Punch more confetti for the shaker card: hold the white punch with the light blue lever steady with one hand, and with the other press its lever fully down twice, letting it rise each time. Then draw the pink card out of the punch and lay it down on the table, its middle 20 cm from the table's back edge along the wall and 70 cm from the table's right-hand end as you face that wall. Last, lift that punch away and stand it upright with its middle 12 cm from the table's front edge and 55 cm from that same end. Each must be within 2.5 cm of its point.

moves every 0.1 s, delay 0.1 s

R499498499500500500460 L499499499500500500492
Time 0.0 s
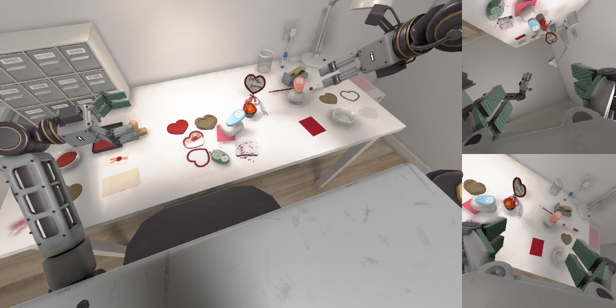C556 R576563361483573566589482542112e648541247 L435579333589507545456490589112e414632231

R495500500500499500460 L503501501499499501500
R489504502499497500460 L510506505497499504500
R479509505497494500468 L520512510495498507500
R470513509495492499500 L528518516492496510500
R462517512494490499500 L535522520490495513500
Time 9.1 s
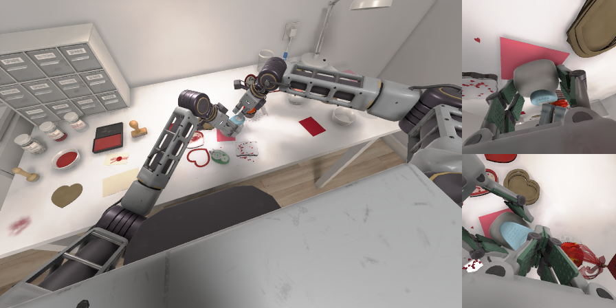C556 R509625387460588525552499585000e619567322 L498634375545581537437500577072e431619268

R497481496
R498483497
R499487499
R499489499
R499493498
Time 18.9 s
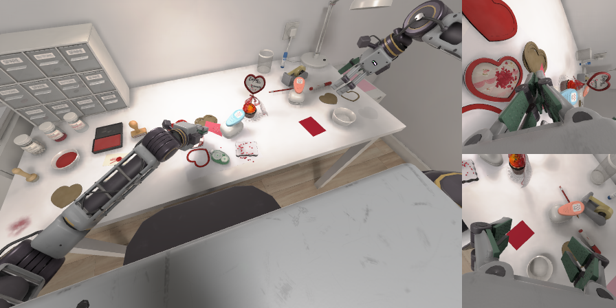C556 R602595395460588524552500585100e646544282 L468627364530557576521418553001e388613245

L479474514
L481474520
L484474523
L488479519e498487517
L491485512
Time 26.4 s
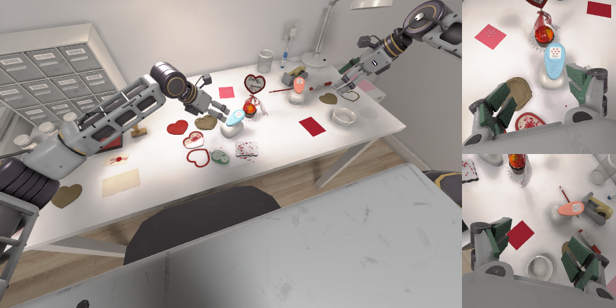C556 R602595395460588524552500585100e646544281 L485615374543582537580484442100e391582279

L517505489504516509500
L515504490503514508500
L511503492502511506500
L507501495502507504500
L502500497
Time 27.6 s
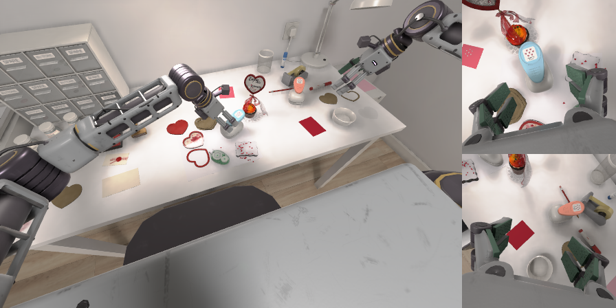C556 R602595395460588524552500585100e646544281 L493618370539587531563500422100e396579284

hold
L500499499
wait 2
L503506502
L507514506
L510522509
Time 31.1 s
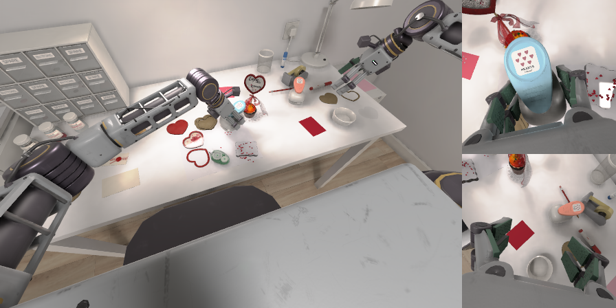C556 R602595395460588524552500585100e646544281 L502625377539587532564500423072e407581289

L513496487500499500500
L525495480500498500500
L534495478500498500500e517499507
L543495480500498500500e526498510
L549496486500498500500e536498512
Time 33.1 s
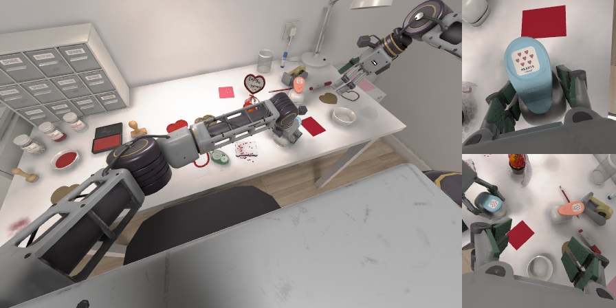C556 R602595395460588525552500585100e645544281 L558637367536587535570500428072e451582295

L499500499500500500527
hold
L499499499
hold
hold
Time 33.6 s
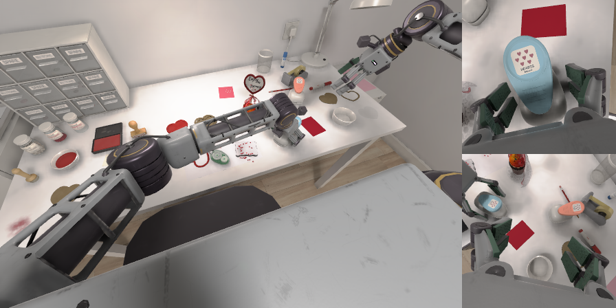C556 R602595395460588524552500585100e645544281 L558637367536587535570500428100e451583294

L499496498
L496490496
L493482493
L488473489
L485467485
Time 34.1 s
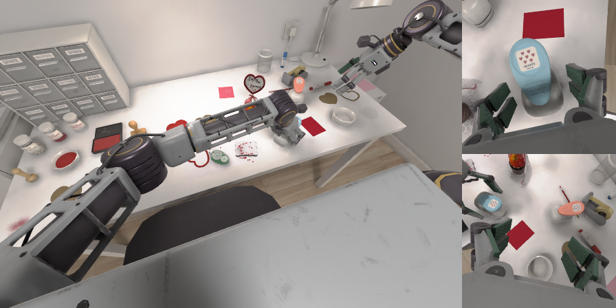C556 R602595395460588524552500585100e645544281 L556632366536587535570500428099e449582295

L481465482
L479466479
L475466475e472491503
L471466471e468490502
L469468471
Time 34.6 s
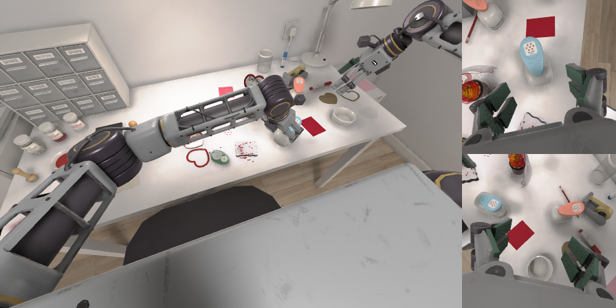C556 R602595395460588524552500585100e645544281 L546615355536586535570500428099e434579297

L472471474499500501500
L479478479
L486484486
L493492493
L497496497
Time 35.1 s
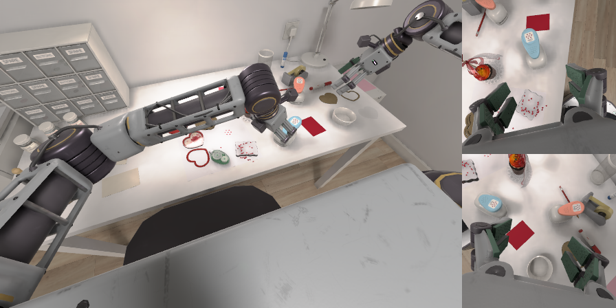C556 R602595395460588525552500585100e645544281 L535603345536587535570500428099e421576296

hold
hold
hold
hold
hold
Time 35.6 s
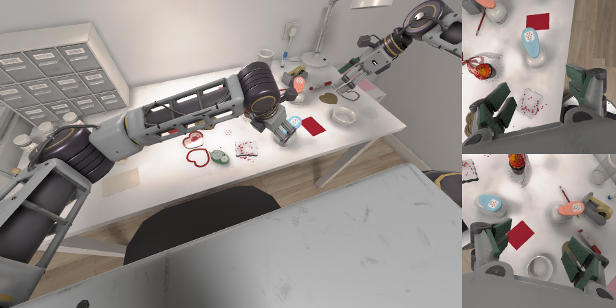C556 R602595395460588524552500585100e645544281 L535603344536587534570500428099e420575296

hold
L499499498
hold
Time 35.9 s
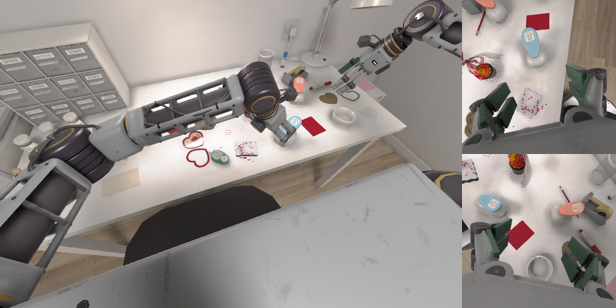C556 R602595395460588524552500585100e645544281 L535603344536587534570500428099e420575296

hold
hold
hold
hold
hold
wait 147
done
